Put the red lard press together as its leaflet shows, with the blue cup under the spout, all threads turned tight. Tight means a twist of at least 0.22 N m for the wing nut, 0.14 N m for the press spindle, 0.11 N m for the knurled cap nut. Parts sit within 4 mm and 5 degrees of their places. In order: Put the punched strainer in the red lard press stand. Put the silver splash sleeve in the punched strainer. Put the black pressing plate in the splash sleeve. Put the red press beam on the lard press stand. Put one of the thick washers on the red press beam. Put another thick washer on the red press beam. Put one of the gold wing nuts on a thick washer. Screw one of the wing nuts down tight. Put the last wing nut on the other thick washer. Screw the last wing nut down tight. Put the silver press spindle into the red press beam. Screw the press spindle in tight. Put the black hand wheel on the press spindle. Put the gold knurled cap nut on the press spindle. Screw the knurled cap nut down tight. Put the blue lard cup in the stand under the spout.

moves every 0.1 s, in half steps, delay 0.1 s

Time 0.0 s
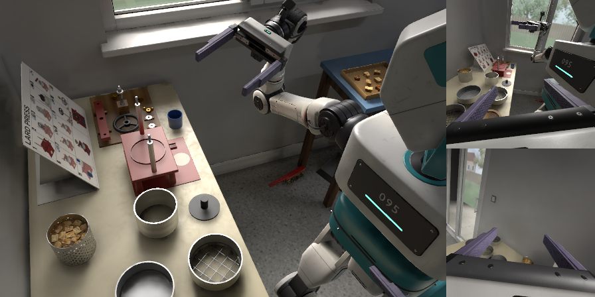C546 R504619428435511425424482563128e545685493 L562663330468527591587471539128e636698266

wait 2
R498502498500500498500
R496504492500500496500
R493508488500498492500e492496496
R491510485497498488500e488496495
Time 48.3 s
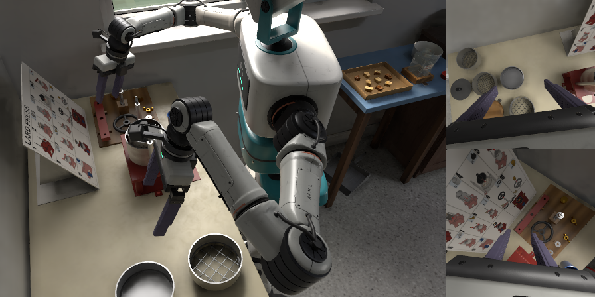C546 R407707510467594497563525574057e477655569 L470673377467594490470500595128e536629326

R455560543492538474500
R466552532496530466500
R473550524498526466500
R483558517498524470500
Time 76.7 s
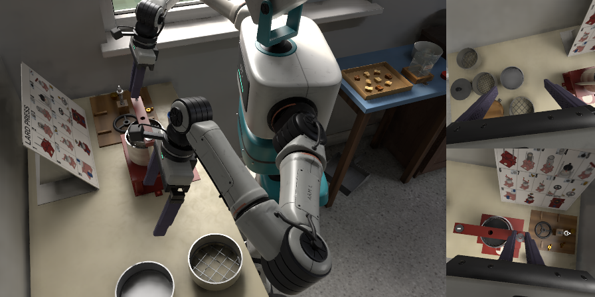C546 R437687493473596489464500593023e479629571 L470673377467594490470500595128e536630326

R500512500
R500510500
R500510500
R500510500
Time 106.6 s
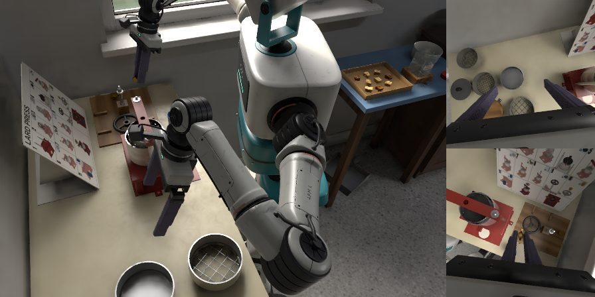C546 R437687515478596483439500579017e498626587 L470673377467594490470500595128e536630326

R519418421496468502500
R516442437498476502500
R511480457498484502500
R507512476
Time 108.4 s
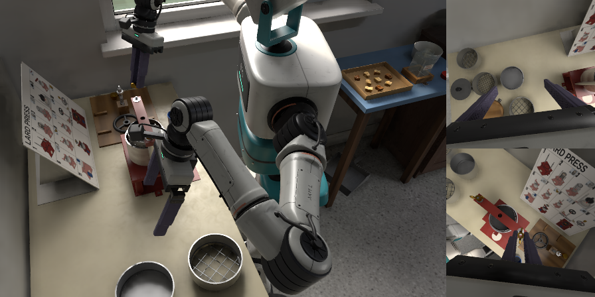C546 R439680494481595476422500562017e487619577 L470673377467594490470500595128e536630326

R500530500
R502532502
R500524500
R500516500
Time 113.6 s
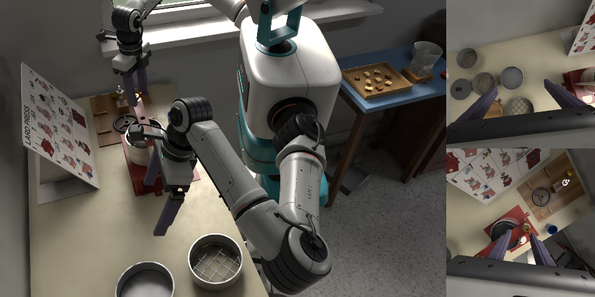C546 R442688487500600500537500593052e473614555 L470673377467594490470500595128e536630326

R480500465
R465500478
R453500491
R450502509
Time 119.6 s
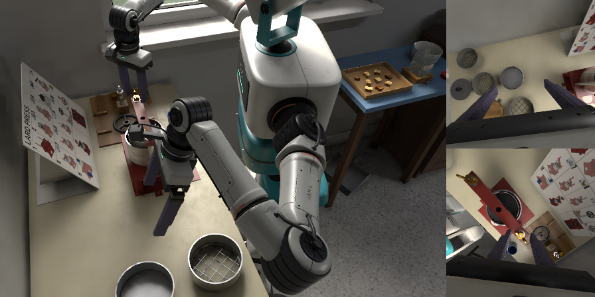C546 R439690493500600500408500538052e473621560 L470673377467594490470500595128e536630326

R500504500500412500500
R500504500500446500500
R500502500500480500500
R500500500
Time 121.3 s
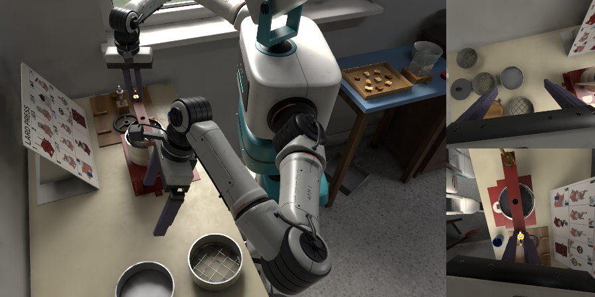C546 R439691493500600500400500502017e472624561 L470673377467594490470500595128e536630326

R500500500500610500500
R500500500500610500500e504486500
R502500500500608500500
R502500500500592500500
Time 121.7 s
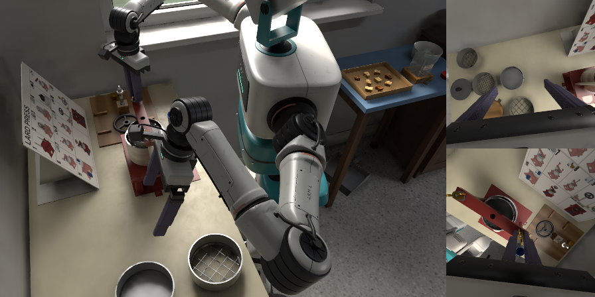C546 R439691493500600500434500575016e473621560 L470673377467594490470500595128e536630326

R502500500500574500500
R500500498500566500500
R500500498500566500500
R500500498500566500500e502490498
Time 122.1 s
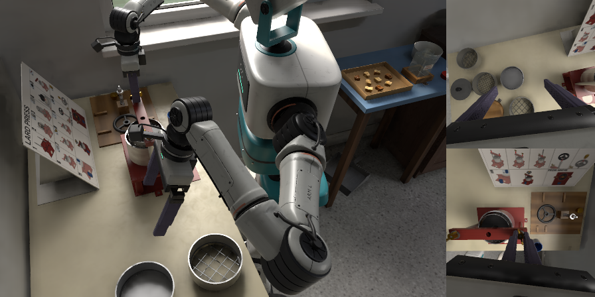C546 R439691493500600500484500599016e473619560 L470673377467594490470500595128e536630326

R500500498500562500500
R500500498500540500500
hold
hold
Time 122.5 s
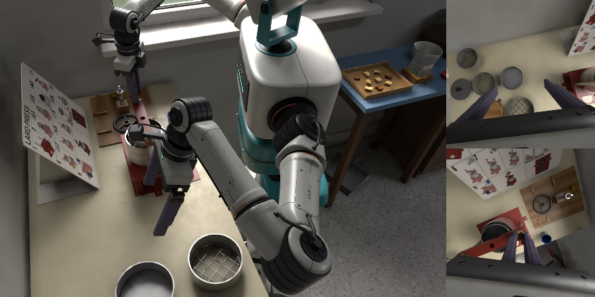C546 R439691493500600501518499598016e473618559 L470673377467594490470500595128e536630326

R500500498498504500520
hold
hold
hold
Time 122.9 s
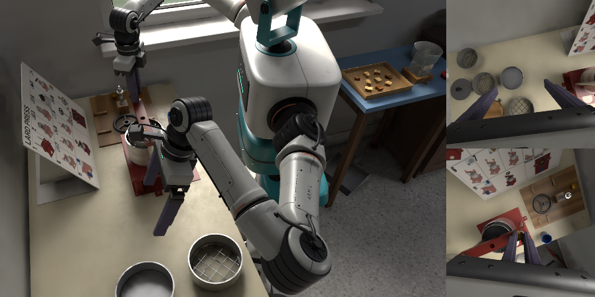C546 R439691493500600500518500598016e473618560 L470673377467594490470500595128e536630326

hold
hold
R500496502
R500482502
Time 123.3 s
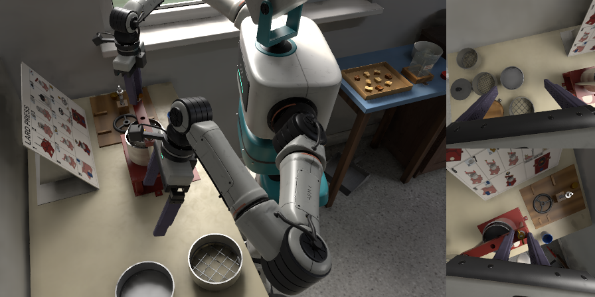C546 R439691493500600500520500598036e473618560 L470673377467594490470500595128e536630326

R500464500500498500496
R496444504500490504500
R491438513499482510500
R476462530497472520500e528488536
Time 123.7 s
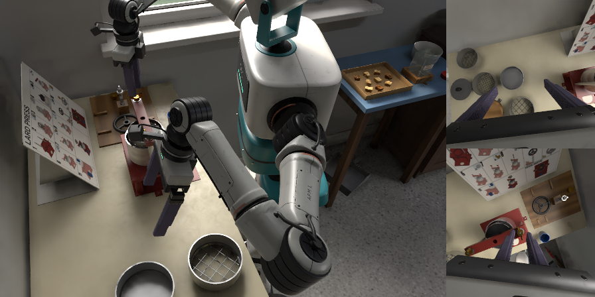C546 R438682494497600499515501599032e475615560 L470673377467594490470500595128e536630326

R461496548500464530500
R452520563504454536500
R450532567510444535500
R452536571518436525500
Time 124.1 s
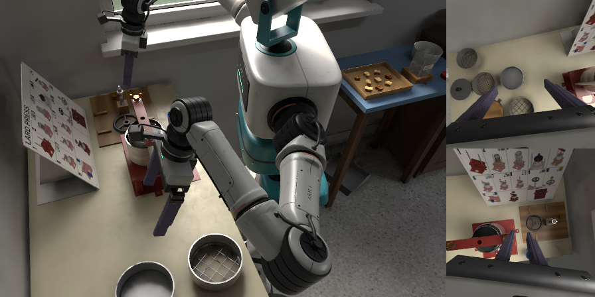C546 R429682505475597497484499599032e482617571 L470673377467594490470500595128e536630326

R454536573525434512500
R454538573528434506500
R456538573530432502500e515514517
R461538575528432496500
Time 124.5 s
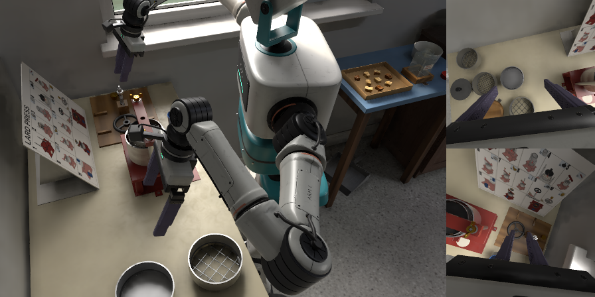C546 R420690521468595499439480577032e488624579 L470673377467594490470500595128e536630326

R463538574525436486500
R466540572518440471500
R472542566510444459500
R481548547504454464500
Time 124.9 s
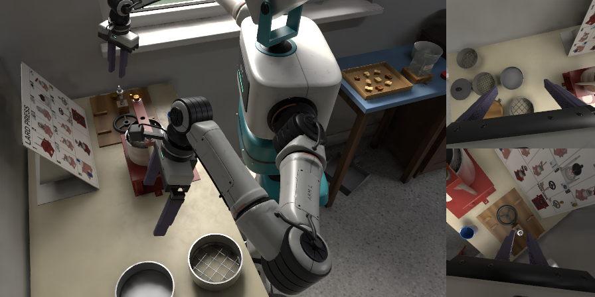C546 R412698537483599501408484537032e487626579 L470673377467594490470500595128e536630326

R488554531500464474500
R493548516501480486500
R498536506
R500518502
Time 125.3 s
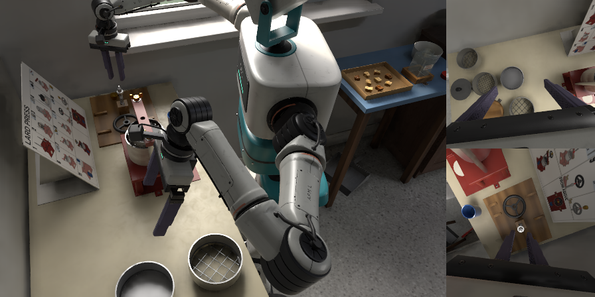C546 R410709543501600500401501516032e478631571 L470673377467594490470500595128e536630326

R500504500500500502500
hold
hold
R500520500
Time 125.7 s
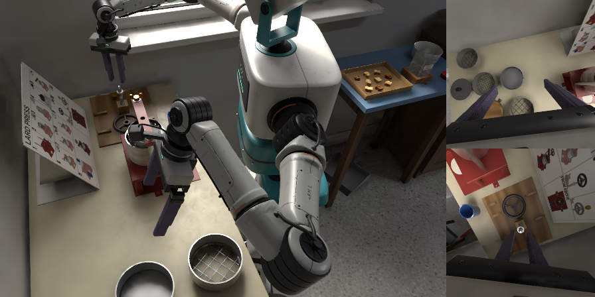C546 R410710543500600500401500516032e478632572 L470673377467594490470500595128e536630326

R500538500
R500546502
R500544500
R500534500
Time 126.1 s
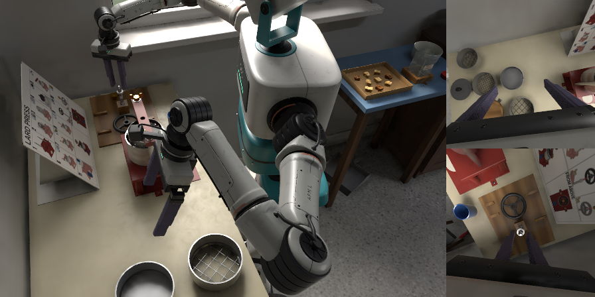C546 R410718543500600500401500516032e478635571 L470673377467594490470500595128e536630326

R500522500
hold
hold
R500500500
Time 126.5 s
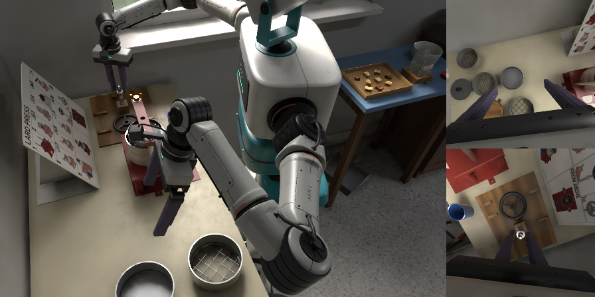C546 R410722543500600500401500516032e477637571 L470673377467594490470500595128e536630326

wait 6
R500500500500498500500
R500500502500498500468
hold
hold
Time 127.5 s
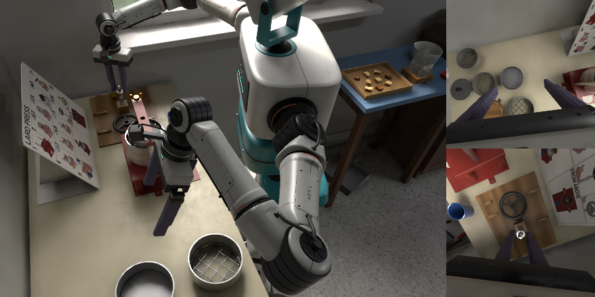C546 R410722544500600500401500515032e477637571 L470673377467594490470500595128e536630326

hold
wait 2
R500498500
R500480500e504484502
R500456500
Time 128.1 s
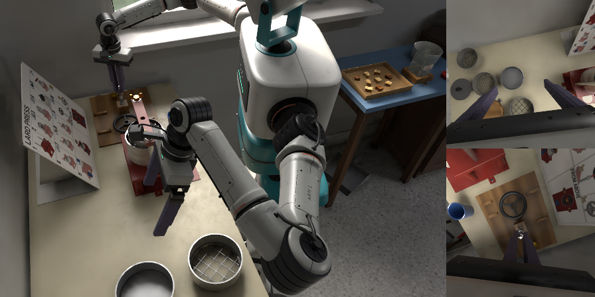C546 R410722544500600500401500515013e478637571 L470673377467594490470500595128e536630326

R500424498500494504500
R502402496502486508500
R505402482507470524500
R510416461510454537500
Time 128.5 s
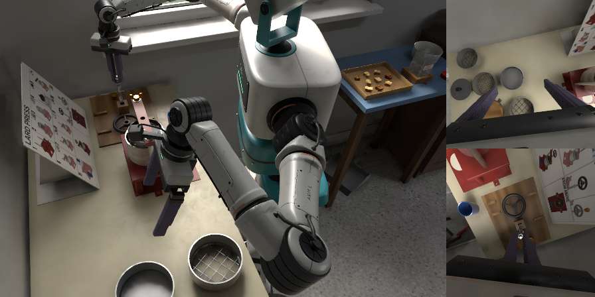C546 R410708543497600501401497510013e480630573 L470673377467594490470500595128e536630326

R519428445512442539500
R526436432514436531500
R532442426517430515500e512472503
R535444426518426503500
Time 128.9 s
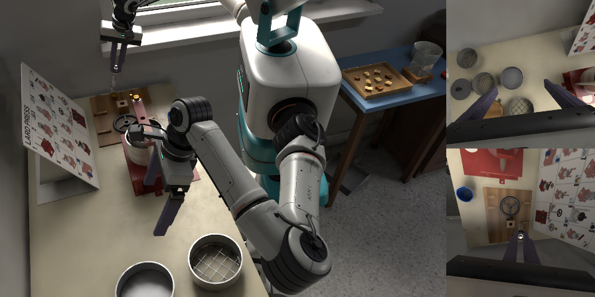C546 R413691532468595503410471468013e490626581 L470673377467594490470500595128e536630326

R538444428520426497500
R538448432520426499500
R536448434520424501500
R536450434520424499500
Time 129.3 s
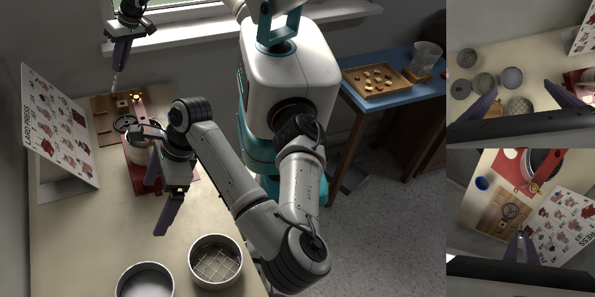C546 R421679516467594499442479421013e488619578 L470673377467594490470500595128e536630326

R534450432518426501500e484466469
R534450432518426501500
R538450430518424503500
R539454425518424503500
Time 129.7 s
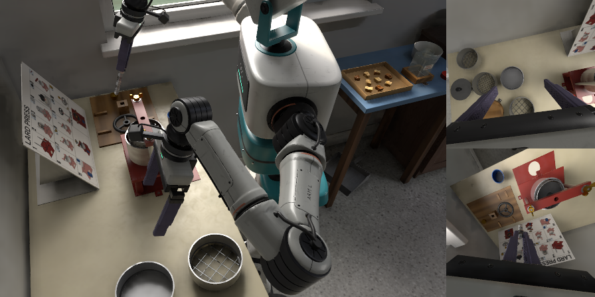C546 R429668501469595494495492400013e485612572 L470673377467594490470500595128e536629326

R543456421518426497500
R547460419517430487500
R551470421518436475500e465470414
R552482427520444467500e464476398
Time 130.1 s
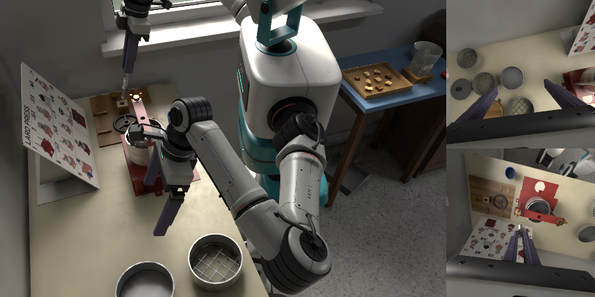C546 R438658484477597491549504413013e479607560 L470673377467594490470500595128e536630326

R539506446516456473500e469494418
R524530468511468483500
R511540489505482492500
R502536498
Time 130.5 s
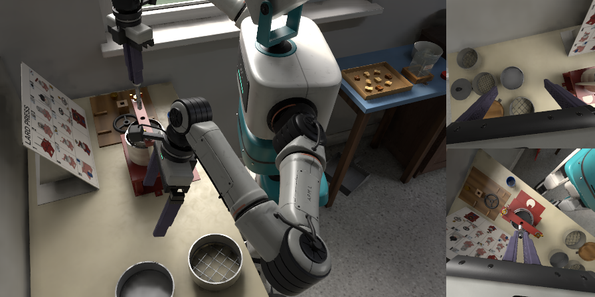C546 R447659472499600500576501435013e471605543 L470673377467594490470500595128e536630326

R500522500
R500508500498500500500
hold
hold
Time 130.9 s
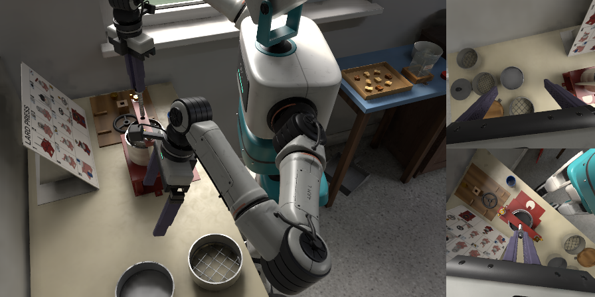C546 R447664472500600500578500437013e470607543 L470673377467594490470500595128e536630326

R500502500
R498506500502502500500
R498508500
R500506500
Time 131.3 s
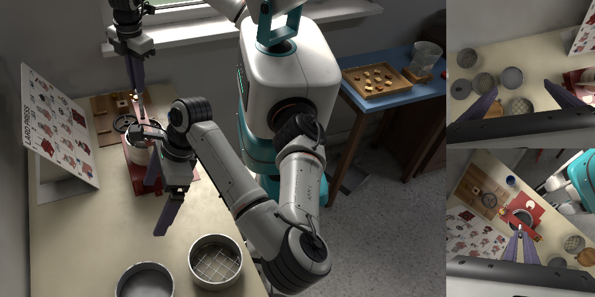C546 R447665472500600500578500437013e470608543 L470673377467594490470500595128e536630326

R500506500
R500506500
R500508500
R500508500
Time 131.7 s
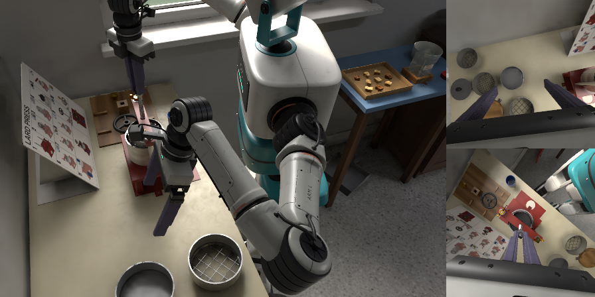C546 R447667472500600500578500437013e470608543 L470673377467594490470500595128e536630326

hold
hold
R502502500500542500500
R502502500500586500500e510480499
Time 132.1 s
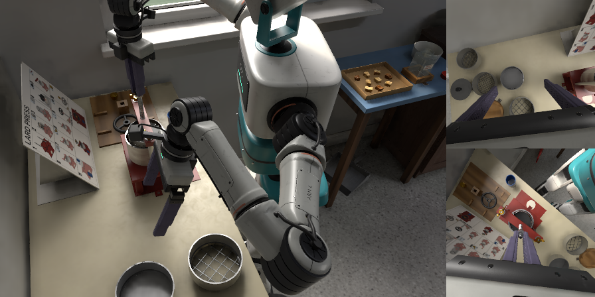C546 R447668472500600500578500437013e469609543 L470673377467594490470500595128e536630326

R502502500500602500500
R502502500500604498500
R502502500500604498500e512478497
R502502498500604500500
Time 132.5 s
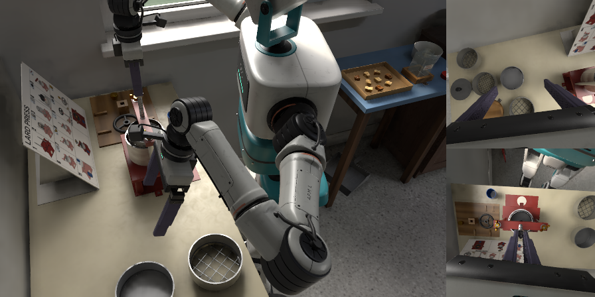C546 R446668472500600500518500402013e471605543 L470673377467594490470500595128e536630326

R502502498500604500500
R502502498500604500500e514476497
R502502498498604500500
R502502496498604500500
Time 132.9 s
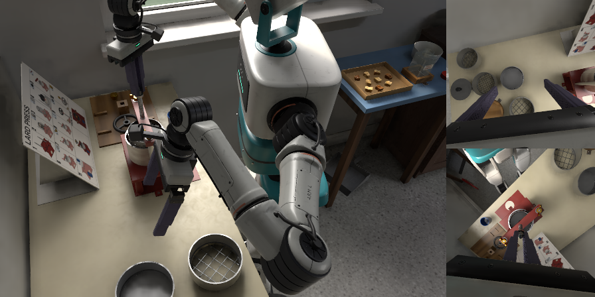C546 R447668472500600500443500418013e474600542 L470673377467594490470500595128e536630326

R502502496500604500500e515474491
R502502496500604500500
R502502496498604500500e517472489
R500502496498604500500
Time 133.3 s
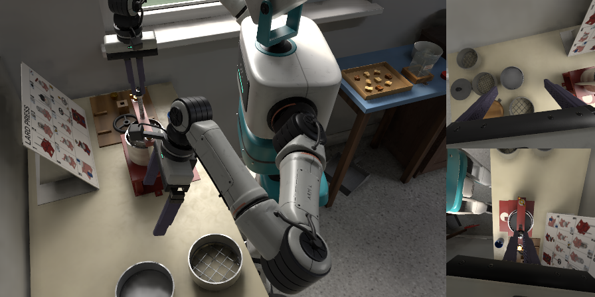C546 R447668472500600500401500483013e478594540 L470673377467594490470500595128e536630326

R500502496498604500500
R500502496498604500500e521472483
R498502496500604500500
R498502496500604500500
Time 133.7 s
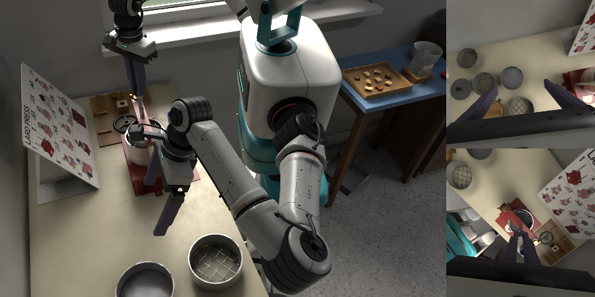C546 R447668472500600500419500558013e482588538 L470673377467594490470500595128e536630326

R498502496500604500500
R498502496500604502500e515482485
R498502496500604502500e507492492
R498502498500604500500e504496496
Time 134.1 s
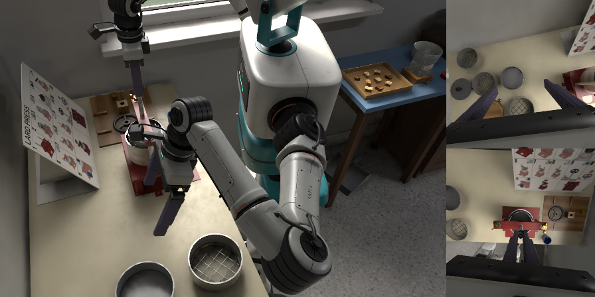C546 R447668472500600500484500599013e486584534 L470673377467594490470500595128e536630326

R498502498500604500500e500498498
R498502498500604500500e496502500
R498502498500604500500e496504502
R498502500500604500500e502498496
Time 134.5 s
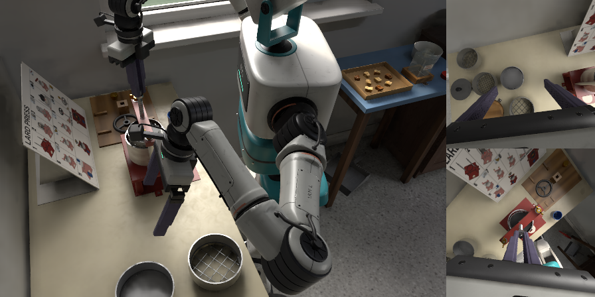C546 R447668472500600500559500581013e486583534 L470673377467594490470500595128e536630326

R498502500500604500500e502498498
R498504500500596500512
R498504500500560500500
hold
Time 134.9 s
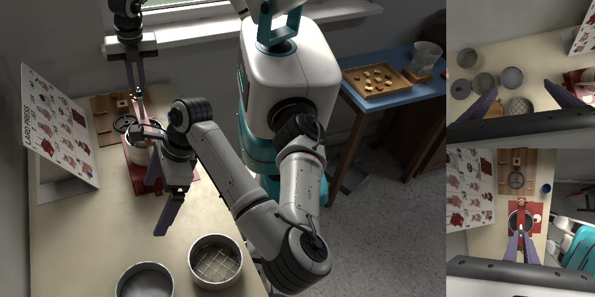C546 R447669472500600500598500518013e487582533 L470673377467594490470500595128e536630326

hold
R500498500500492500500
R502498500500456500500
R500498500500416500500
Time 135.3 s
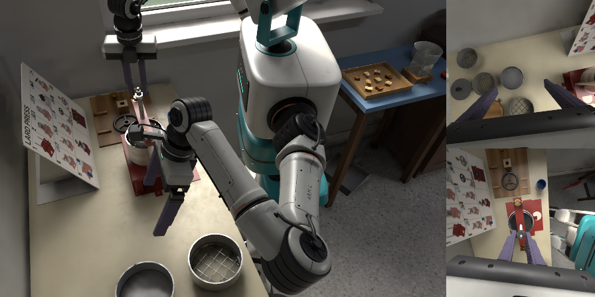C546 R447669472500600500599500511025e487582532 L470673377467594490470500595128e536630326

R500498500500396500500
R500498500500394500500
R500498500500394500500
R500498500500394500500
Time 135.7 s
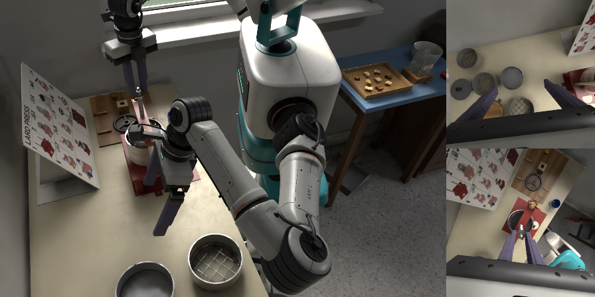C546 R447668472500600500568500573025e482588537 L470673377467594490470500595128e536630326

R500498500500394500500
R500500500500394500500
R498500500500394500500e485524511
R500500500500394500500
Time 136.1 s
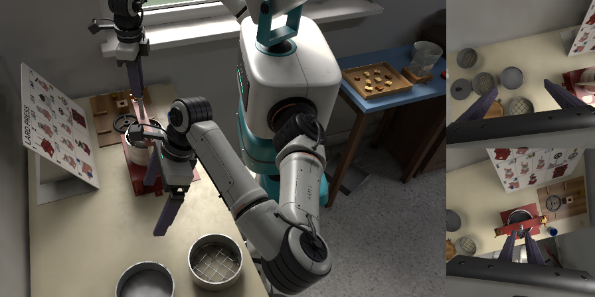C546 R447668472500600500495500600025e477594540 L470673377467594490470500595128e536630326

R500500500500394500500
R500502500500394500500
R500502500498394500500e488522507
R500500500500394500500
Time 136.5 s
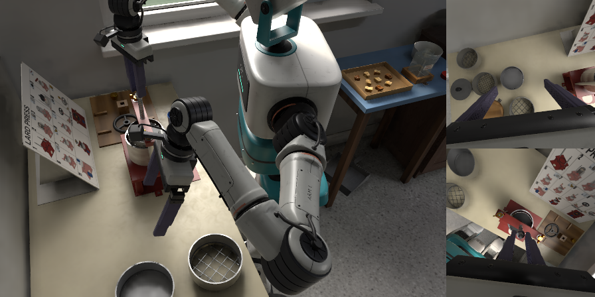C546 R447668472500600500424500565025e474600542 L470673377467594490470500595128e536630326

R502500500500394500500
R500500500500394500500
R500500500500394500500
R500500500500394500500e492518500
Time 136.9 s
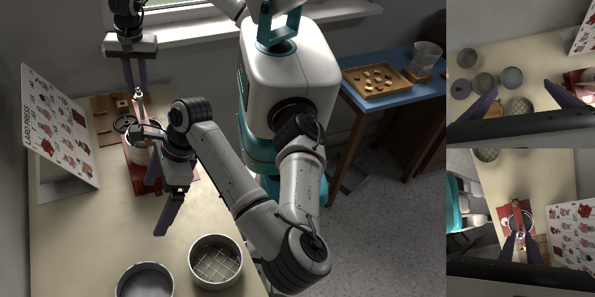C546 R447668472500600500400500491025e471605543 L470673377467594490470500595128e536630326

R500502500500394500500
R500500500500394500500
R500500500500394500500
R500500500502394500500e492514496
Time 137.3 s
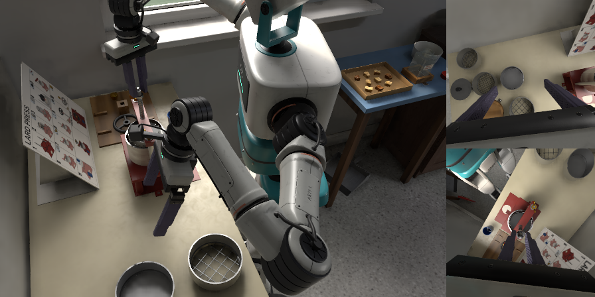C546 R447668472500600499438500422025e469610543 L470673377467594490470500595128e536630326

R500500500502394500500
R500500500500394500500
R500502500500394500500
R500502502500402500475e496512498
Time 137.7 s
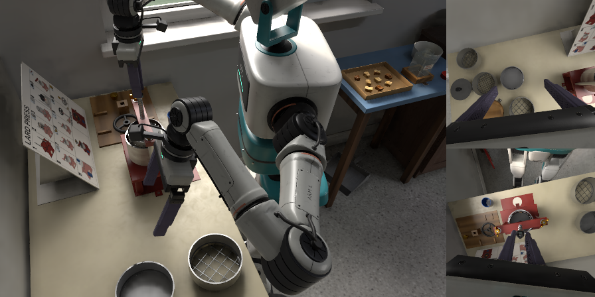C546 R447668472501600500513500401025e467614543 L470673377467594490470500595128e536630326

R500500500500438500500
hold
hold
R500500500500500500500
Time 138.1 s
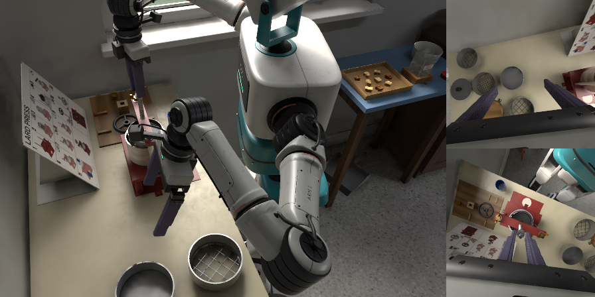C546 R447668472500600500557500418025e467616543 L470673377467594490470500595128e536630326

hold
hold
hold
R500500500500544500500
R500500500500590500500
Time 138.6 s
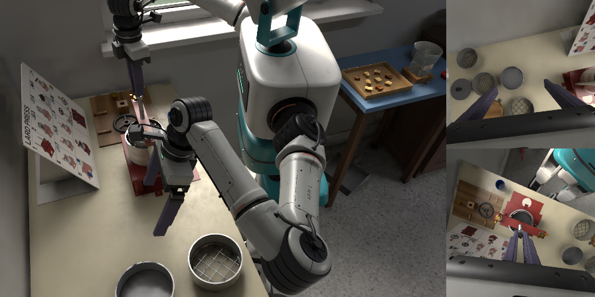C546 R447668472500600500557500418013e467616543 L470673377467594490470500595128e536630326

R500502498500606500500
R500502498500606500500e508478502
R500502498500606500500
R500502498500606500500
